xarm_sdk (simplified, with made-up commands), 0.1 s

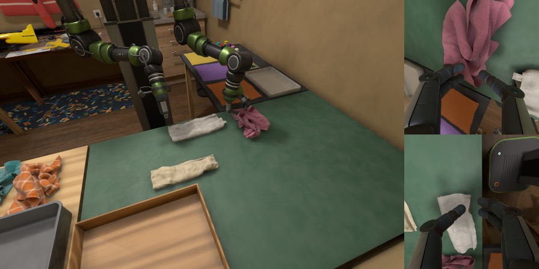R 409 47 102, 0 0 -100, -100 -3 0, 21, tips 0 -20 145, 12 19 147, -12 19 147. L 478 390 73, -3 42 -91, 7 -90 -42, 25, tips 0 22 146, 12 -20 147, -12 -21 147. Base. Camera 1090 9 600, -68 21 -70, 33 94 -4
right.set_servo_cartesian([409.0, 46.8, 101.7, -179.8, 0.1, -88.5])
right.set_gripper_position(143)
right.move_thumb(0.0, -19.5, 145.2)
right.move_index(11.5, 18.7, 146.8)
right.move_middle(-11.5, 18.9, 146.7)
left.set_servo_cartesian([478.0, 390.0, 72.7, -155.1, 0.0, 4.7])
left.set_gripper_position(170)
left.move_thumb(0.0, 21.8, 145.6)
left.move_index(11.5, -20.4, 146.6)
left.move_middle(-11.5, -20.7, 146.6)
base.move(0.0, 0.0, 0.0)

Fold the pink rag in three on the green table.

right.set_servo_cartesian([409.0, 47.0, 101.6, -179.7, 0.1, -88.5])
right.set_gripper_position(142)
right.move_thumb(0.0, -19.4, 145.2)
right.move_index(11.5, 19.1, 146.6)
right.move_middle(-11.5, 18.8, 146.8)
left.set_servo_cartesian([478.2, 391.6, 73.2, -154.8, 0.0, 5.2])
left.set_gripper_position(182)
left.move_thumb(0.0, 23.8, 145.6)
left.move_index(11.5, -22.5, 146.6)
left.move_middle(-11.5, -22.8, 146.5)
base.move(-0.1, 0.0, 0.0)
